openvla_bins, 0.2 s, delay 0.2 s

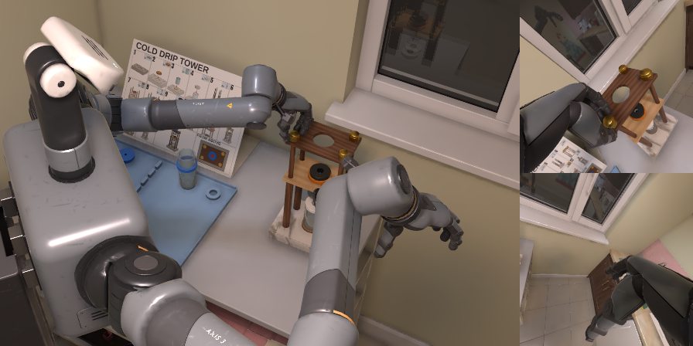R 253 112 1177, -3 69 72, 92 -27 30, 96, tips 17 -13 122, 29 106 123, 6 107 125, -18 107 121. L 81 -96 1693, -3 70 72, -74 47 -49, 27, tips 17 -25 123, 25 -69 124, 6 -69 124, -13 -40 67. Base. Camera 2315, 3 -69 -72

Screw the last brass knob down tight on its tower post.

128 128 128 128 128 128 255 128 128 128 128 128 128 128 128 128 128 128 128 128 129 128 130 84 81 74 128 128 128 128 128 128 128 128 128 128 128 128 128 128 128
